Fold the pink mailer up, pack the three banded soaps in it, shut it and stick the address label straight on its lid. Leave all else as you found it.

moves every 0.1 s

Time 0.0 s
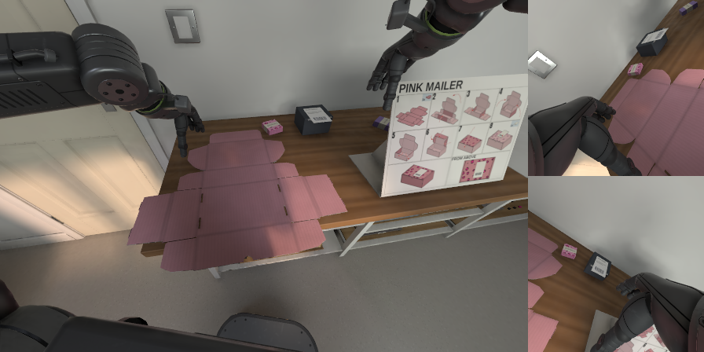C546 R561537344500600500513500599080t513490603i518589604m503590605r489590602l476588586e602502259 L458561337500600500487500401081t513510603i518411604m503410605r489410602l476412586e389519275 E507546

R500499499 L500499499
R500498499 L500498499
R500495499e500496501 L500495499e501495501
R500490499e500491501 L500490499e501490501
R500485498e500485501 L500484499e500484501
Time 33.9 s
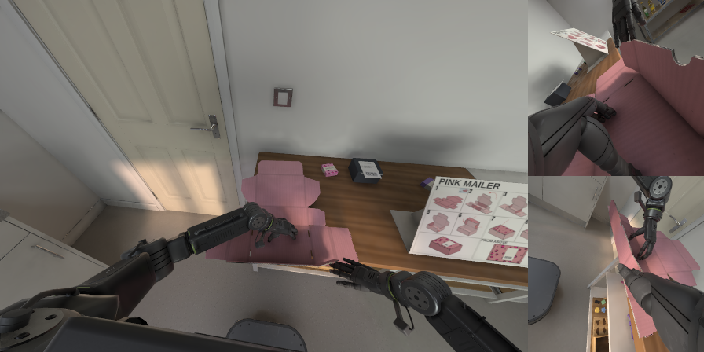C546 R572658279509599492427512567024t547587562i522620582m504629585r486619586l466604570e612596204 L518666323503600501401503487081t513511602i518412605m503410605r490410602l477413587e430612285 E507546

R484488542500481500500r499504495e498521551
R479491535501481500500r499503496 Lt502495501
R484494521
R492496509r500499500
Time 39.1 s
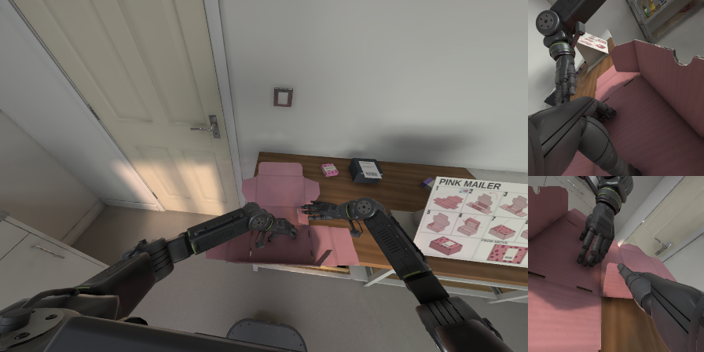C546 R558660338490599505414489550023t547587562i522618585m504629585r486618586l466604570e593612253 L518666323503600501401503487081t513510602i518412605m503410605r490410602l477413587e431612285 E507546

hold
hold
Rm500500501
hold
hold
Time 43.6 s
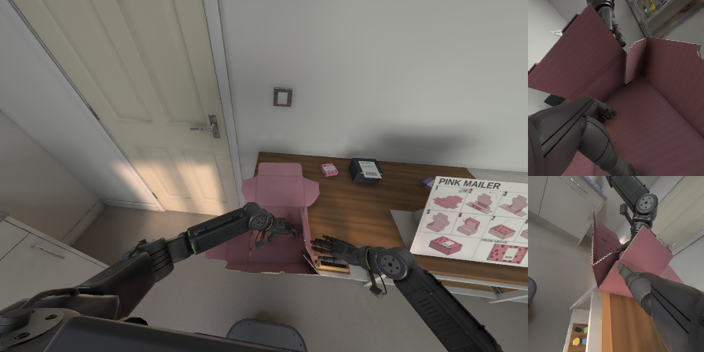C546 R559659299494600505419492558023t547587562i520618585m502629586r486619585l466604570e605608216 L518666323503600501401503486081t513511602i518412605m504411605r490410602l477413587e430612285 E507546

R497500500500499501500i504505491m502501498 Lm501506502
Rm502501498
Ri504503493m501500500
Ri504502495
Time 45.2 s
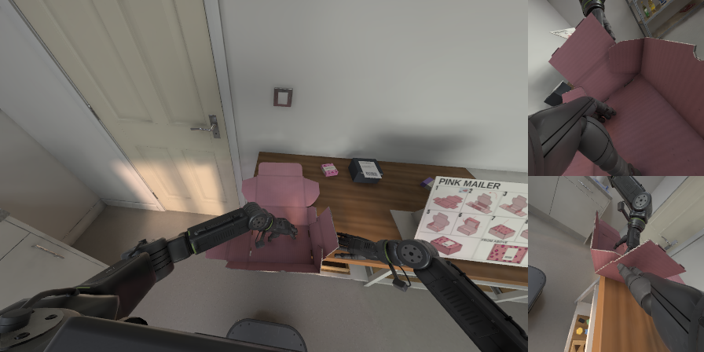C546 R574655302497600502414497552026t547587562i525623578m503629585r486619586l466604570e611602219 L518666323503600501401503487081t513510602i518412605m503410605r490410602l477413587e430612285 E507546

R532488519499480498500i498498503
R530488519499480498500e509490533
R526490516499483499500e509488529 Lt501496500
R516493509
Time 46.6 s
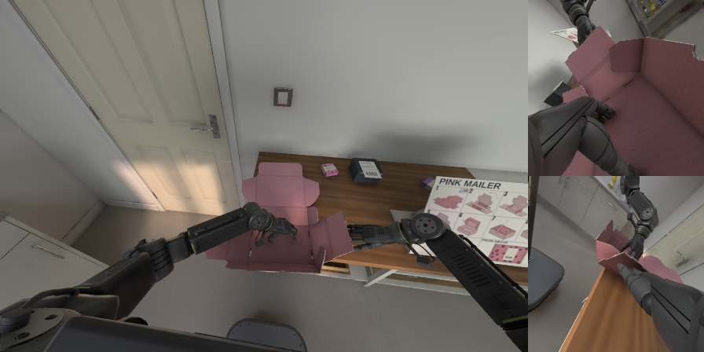C546 R586651308500600500404500529025t547587562i523621581m503629586r486619586l466604570e616597232 L518666323503600500401503487081t513510602i518412605m503410605r490410602l477413587e430612285 E507546

Rt502498501i499499502
Rt515484510i498492509m500495505r500502498
Rt518460525i497481517m500484513r501495504l502498503
Rt500437537i496474519m500470517r503482513l505495507
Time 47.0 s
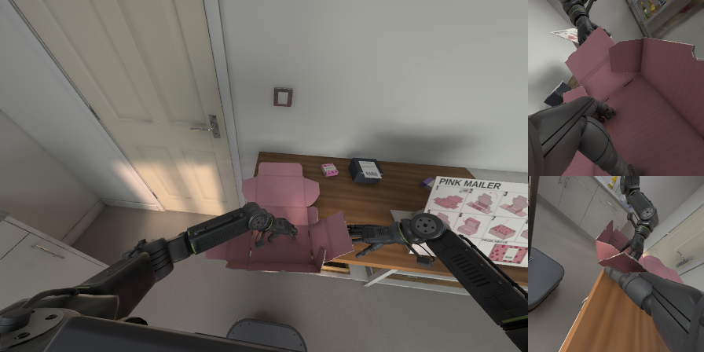C546 R586651308500600500404500529038t564562579i520608594m503618595r486616588l467603572e616597232 L518666323503600501401503487081t513510602i518412605m503410605r490410602l477413587e430612285 E507546

Rt463425532i497481512m500469513r503475515l508489512 Lm501505501
Rt451440517i498486507m500481507r502482510l508488511
Rt465464503m500490502r501488505l505492507
Rt484484497
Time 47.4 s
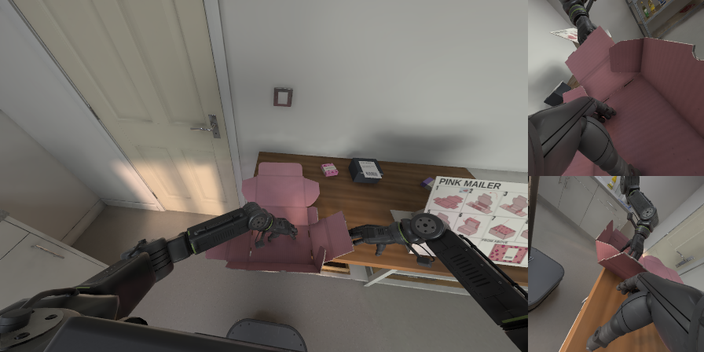C546 R586651308500600500404500529080t520495605i518590604m503592605r489594601l475591583e616597232 L518666323503600500401503487081t513510602i518412605m503410605r490410602l477413587e430612285 E507546

Rt493494498l501497502
hold
hold
R507479502501500503500t499500500e512481502 L500489498499498500500
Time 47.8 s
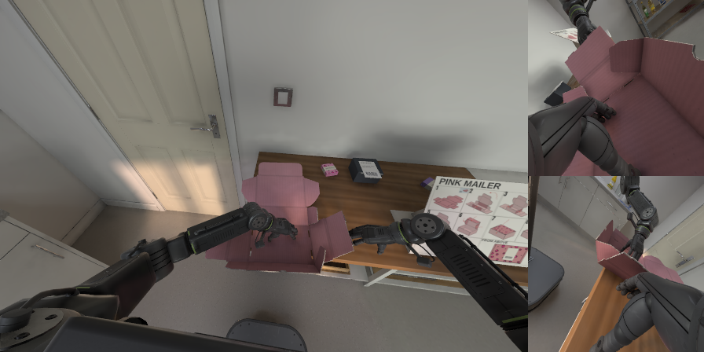C546 R586650308499600500404499529080t513489603i518589604m503590605r489591602l476588585e616597232 L518666323503600500401503487081t513510602i518412605m503410605r490410602l477413587e430612285 E507546

R512459505502500506500e521465502 L499471497500497500500
R508444506503500508500e521462503 L492457500500496499500t500499501
R495441506503499509500e516467505 L482456503501496498500t499503501m500497499
R480444506502499510500e509480507 L469464506500497496500t499504500m499496499
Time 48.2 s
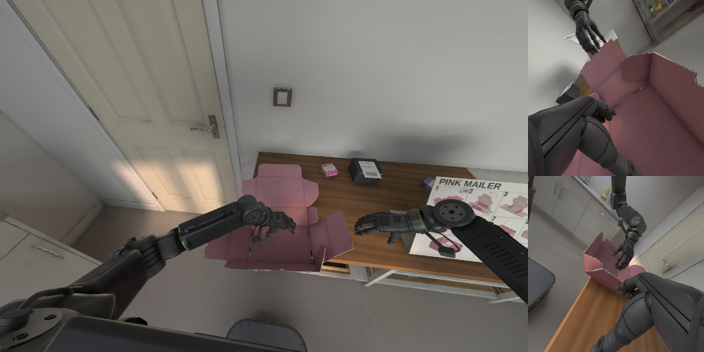C546 R587632310490599504405490528080t513489603i518589604m503590605r489590602l476588585e622585232 L514653323504600501402504482081t513509603i518412605m504413606r490410602l477413587e425610285 E507546

R466451507502499510500e503491510 L459471510500497495500
R454466507502499509500 L454476513501497495500
R444480507502499507500 L453478514501497495500t500501500m500499500
R439490505502500506500 L453479513501497495500
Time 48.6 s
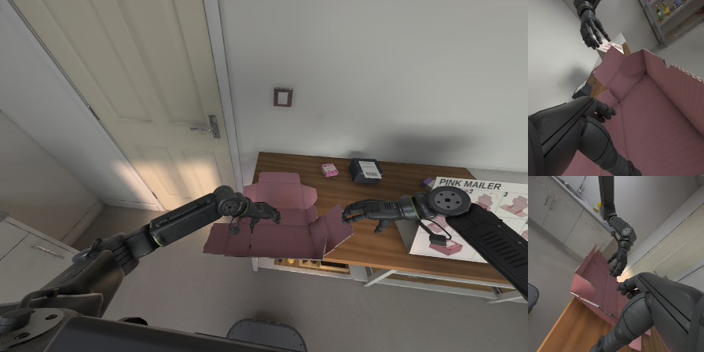C546 R571621313481598505406480527080t513489603i518589604m503590605r489590602l476588585e622584235 L500644328511599502403511478081t513511603i518412605m503411605r490410602l477413587e412604283 E507546

R437496504502500505500 L454480513501497495500
R437503504501500503500 L458488515501497495500
R437510505500500500500 L463496517501497495500
R437514506500500498500 L467503519501496496500
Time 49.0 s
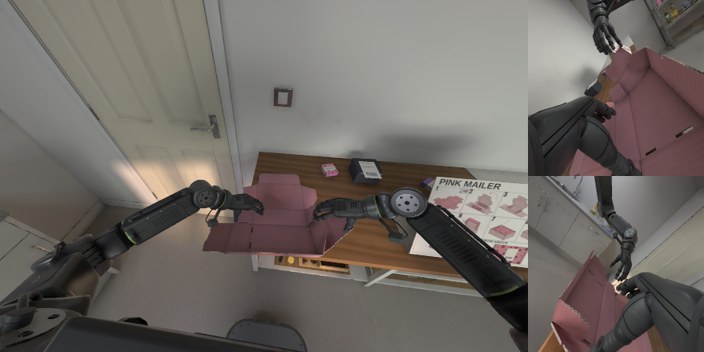C546 R549622315479598506406478527080t513489603i518589604m503590605r489590602l476588585e616593243 L486640334517598504405517475081t513511603i518412605m503410605r490410602l477413587e401598279 E507546

R437516507500500497500 L468504519501496496500
R439518507499500496500 L469505519501496496500
R441523506499500495500 L469505518502496495500
R450533507499499493500 L469505518502496495500
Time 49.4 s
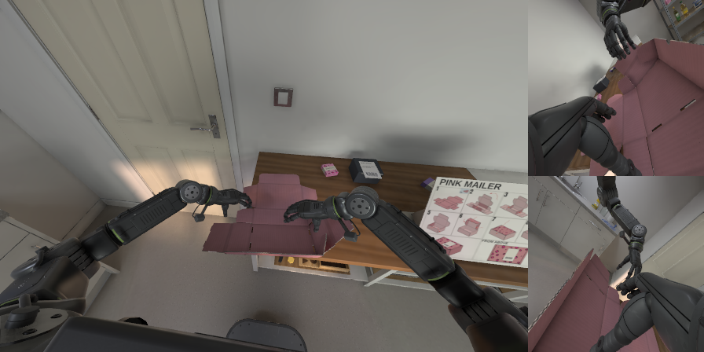C546 R528630318484599504405484527080t513489603i518589604m503590605r489590602l476588585e605602254 L475642340522597507407523471081t513511603i518412605m503410605r490410602l477413587e397596276 E507546

R459544508498498491500 L469506517502496496500
R468553508498498490500 L469508516502495497500
R475558507498498490500 L470512514501494498500
R484558504 L471516511501493498500
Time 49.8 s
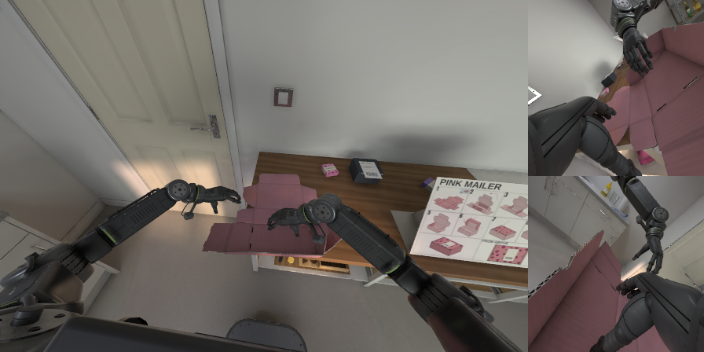C546 R517648321495600500403495525080t513489603i518589604m503590605r489590602l476588585e592609261 L464645347526596510410528465081t513511603i518412605m503410605r490410602l477413587e396596273 E507546

R492555502500499496500 L472519508500493499500
R498544500 L473521506500492500500
R500533498 L474522506500492501500
R501525498 L474522506501492501500
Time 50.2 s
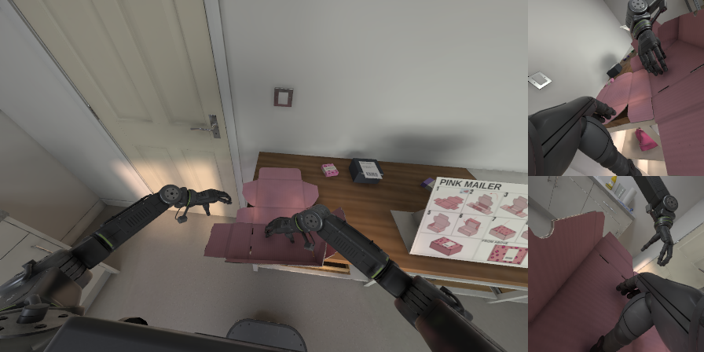C546 R515663322497600500403497524080t513489603i518589604m503590605r489590602l476588585e586612261 L454653350526596512414528457081t513511603i518412605m503410605r490410602l477413587e395598270 E507546

R501521498 L475521505500493500500
R501514499 L483514503500495500500
L492506501
L498502501
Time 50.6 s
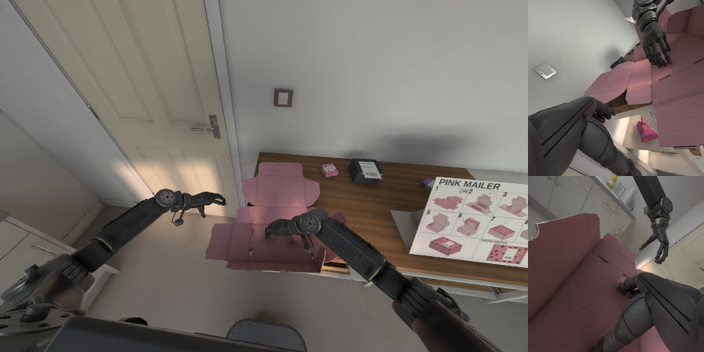C546 R515666322497600501403497524080t513488603i518589604m503589605r489590602l476588585e585613261 L448658351525596513417528452081t513511603i518412605m503410605r490410602l477413587e396600270 E507546

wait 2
Rt500502501
hold
Rm499501502
Rt499503501
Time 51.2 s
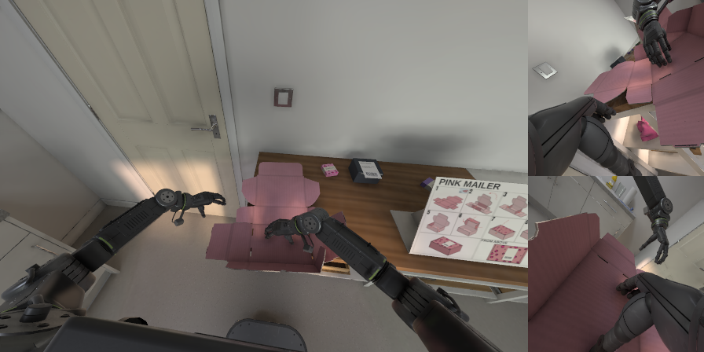C546 R515666323497600501403497525080t513488603i518589604m504589605r489590602l476588585e585613261 L448658352525596513417528452081t513511603i518412605m503410605r490410602l477413587e397600270 E507546

Lt508495502i500495498m500499500
Lt533475500i501488495m500491498r500496499l500498499
Lt549449488i503475485m500481496r499490496l498497498
Lt539430470i504473480m500472489r497478488l494491494
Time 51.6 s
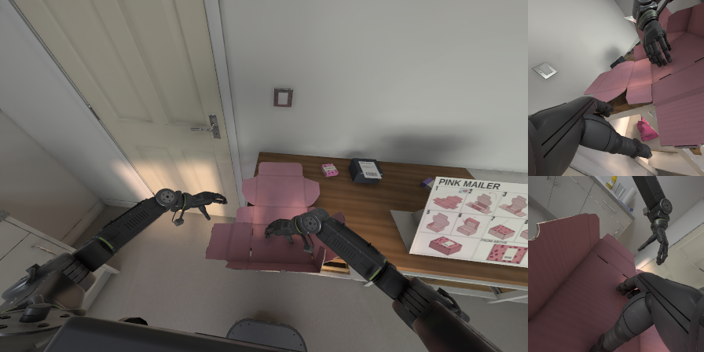C546 R515666323496600501403496524080t513489603i518589604m504590605r489590602l476588585e585613261 L448658352525596513417528452075t547487603i519400599m503400604r489405601l476412586e397600270 E507546

Lt504428461m500472483r497479487l491486488
Lt486452472i502491490r497481485l492487487
Lt483477487i501496495m500491491
Lt490492496r499494494
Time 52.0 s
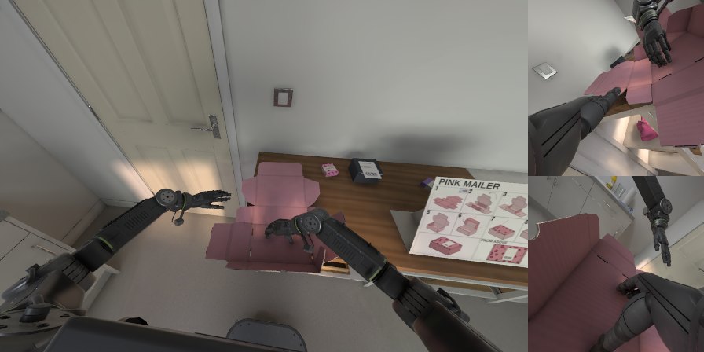C546 R515666323496600501403496524080t513489603i518589604m504590606r489590602l476588585e585613261 L448658352525596513417528452027t553417565i522383586m503372587r486380584l467400575e397600270 E507546

Rm499501500 Lt493496499i501497496
L502515499
L504536498
Rt499503501 L510548497t499499499
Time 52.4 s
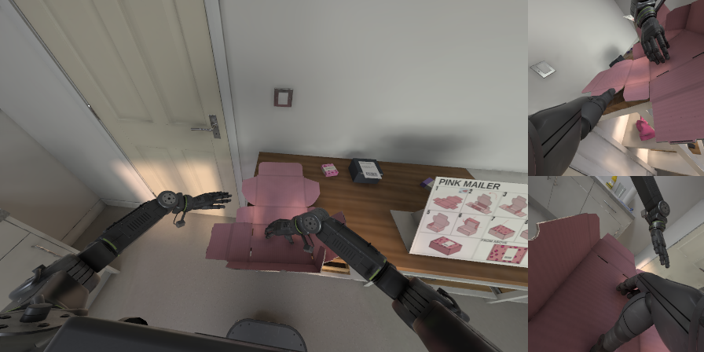C546 R516666323497600501403496524080t513489603i518589604m503590605r489590602l476588585e585613261 L449663352525596513417528452024t547413564i522383585m503371586r485378582l467399575e399603270 E507546

L516546496e525521504
Rm499501501 L521530493t501500499
L523511490500500502500
L521490485499501503500t500500499
